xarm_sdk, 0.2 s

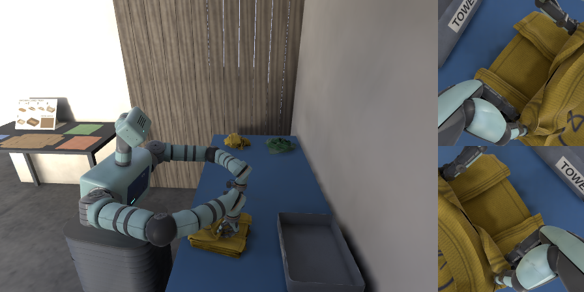R 516 -62 93, -69 0 -72, 71 18 -68, 2, tips 12 25 105, 18 39 104, 4 40 106. L 518 93 93, -69 1 -72, -71 20 68, 0, tips 14 -27 105, 18 -40 105, 3 -39 105. Base. Camera 692 -826 848, -21 88 -42, 98 22 -2
right.set_servo_cartesian([516.4, -61.9, 92.5, -136.5, -7.3, 97.7])
right.set_gripper_position(18)
right.move_thumb(12.1, 25.1, 105.1)
right.move_index(17.8, 38.5, 104.3)
right.move_middle(3.7, 40.1, 105.9)
left.set_servo_cartesian([517.8, 92.9, 93.2, 136.7, -7.5, -98.5])
left.set_gripper_position(0)
left.move_thumb(14.0, -27.1, 104.8)
left.move_index(18.0, -39.9, 104.8)
left.move_middle(3.5, -39.1, 104.5)
base.move(0.0, 0.0, 0.0)

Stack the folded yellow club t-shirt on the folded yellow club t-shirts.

right.set_servo_cartesian([518.1, -62.6, 91.0, -136.5, -7.3, 97.7])
right.set_gripper_position(2)
right.move_thumb(18.1, 66.3, 83.0)
right.move_index(14.0, 15.2, 88.9)
right.move_middle(4.6, 25.6, 97.0)
left.set_servo_cartesian([519.0, 93.0, 91.6, 136.7, -7.5, -98.6])
left.move_thumb(18.0, -65.9, 83.5)
left.move_index(14.1, -14.9, 89.1)
left.move_middle(4.1, -28.8, 97.7)
base.move(0.0, 0.1, 0.0)
